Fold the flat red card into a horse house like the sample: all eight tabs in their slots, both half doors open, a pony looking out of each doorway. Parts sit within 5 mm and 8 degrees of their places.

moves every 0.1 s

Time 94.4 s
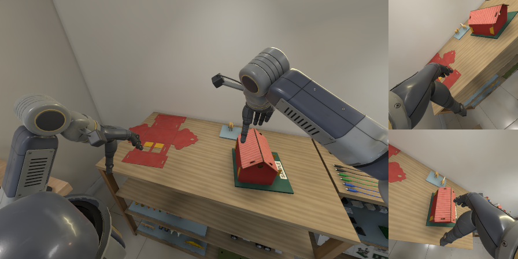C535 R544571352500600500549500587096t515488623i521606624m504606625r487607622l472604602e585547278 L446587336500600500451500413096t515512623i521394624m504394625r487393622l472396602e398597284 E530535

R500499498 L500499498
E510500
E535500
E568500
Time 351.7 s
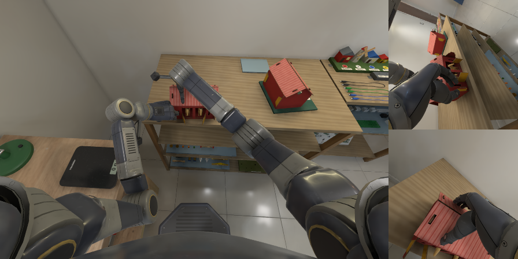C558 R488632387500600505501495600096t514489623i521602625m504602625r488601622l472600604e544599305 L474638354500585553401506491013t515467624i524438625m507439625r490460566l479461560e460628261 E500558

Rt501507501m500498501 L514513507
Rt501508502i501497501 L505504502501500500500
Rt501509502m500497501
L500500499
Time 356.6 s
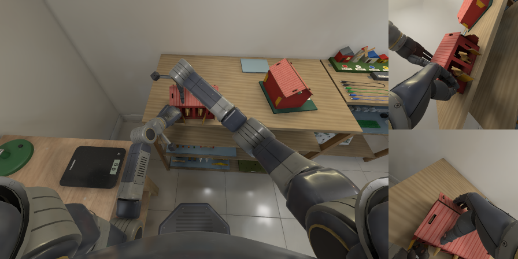C558 R488632387500600505501495600096t515490624i521601625m504602625r487599622l472596606e545599306 L479649360500585553435541436000t511458623i522453623m502445626r490457556l478458551e451631243 E500558

Lt499502500i499498500m498498500
Lt500503500i500496500m498496500
Lt501505500i501492501m500495500r500501502l500501502
Lt503506500i501491501m503494499r500502504l500501504
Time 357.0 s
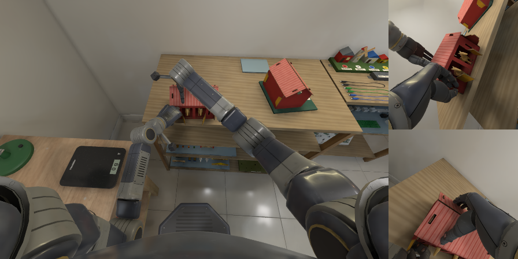C558 R488632387500600505501495600096t515490624i521601625m504602625r487599622l472596606e544599306 L478649361500584554435541436005t512463624i522447624m501440626r490458557l478459552e451631243 E500558

Lt504506500i501492501m504496499r501503505l500501503
Lt504505501i501495502m503500500r500501505l501501505
Lt502502500i501497501m503502500r500500504
Lr500499504l501501504
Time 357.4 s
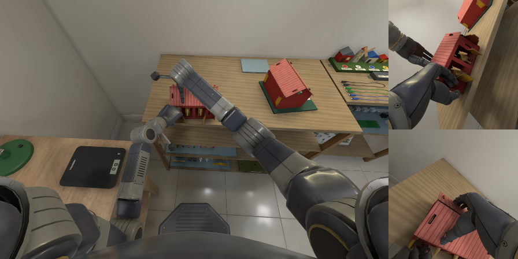C558 R488632387500600505501495600096t515490624i521601625m504602625r487599622l472596606e544599306 L478649361500585553435541436014t516468624i523440625m505439625r490459563l479460558e451631243 E500558

Lt499499500r500500502l500500502
L501500499500503502500r500500502
L502500498500510506500r500501501l500500501
L501500496500514509500r500501501
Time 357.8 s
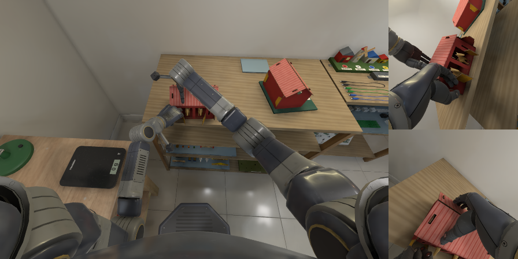C558 R488632387500600505501495600096t515490624i521601625m504602625r487599622l472596606e544599306 L479649360500585553426536443013t515467624i524440625m506439625r490460566l478461560e452631245 E500558

L501500495500516510500
L501500494500516510500
L500500494500516510500
L499500493500516510500e511498512
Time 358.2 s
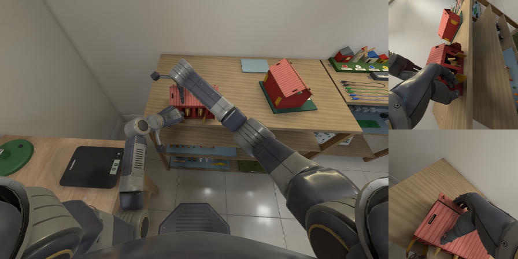C558 R488632387500600505501495600096t515490624i521601625m504602625r487599622l472596606e544599306 L479649357500584554410524463013t515467624i524440625m506439625r490460566l478461560e455630249 E500558

L498500492499516510500
L499500493499513508500
hold
hold
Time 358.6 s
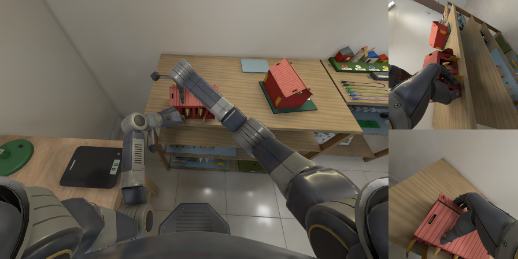C558 R488632387500600505501495600096t515490624i521601625m504602625r487599622l472596606e544599306 L479649355500585553404515477013t515467624i524440625m506439625r490460566l478461560e458630252 E500558

L500500500500500500500t500496500i497506500m498505500
Lt501489499i497511498m499516491
Lm500516491
Lt501494499m500515490
